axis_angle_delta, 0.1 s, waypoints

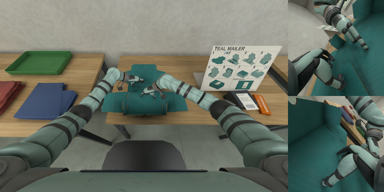R 481 -26 11, 0 0 -100, 16 99 0, 59, tips 13 -10 102, 13 87 104, 6 36 62. L 578 39 31, 16 -28 -95, -21 93 -31, 30, tips 13 -10 91, 13 -69 92, 5 -37 63. Base. Head 0 52. Camera 118 0 595, 53 0 -84, 0 -100 0

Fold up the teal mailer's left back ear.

right position: 0.0 -0.2 -1.1; rotation: -0.97 0.25 -0.06 1.1; gripper: 4.4; thumb: 0.0 0.4 0.0; index: 0.1 -1.3 0.3; middle: 0.0 0.0 0.0
left position: 0.1 -0.6 -1.5; rotation: 0.99 -0.05 0.14 0.3; gripper: 3.0; thumb: 0.0 0.0 0.0; index: 0.0 -0.1 0.1; middle: 0.0 0.0 0.0
base: 0.0 0.0 0.0
head: -0.4 -0.3
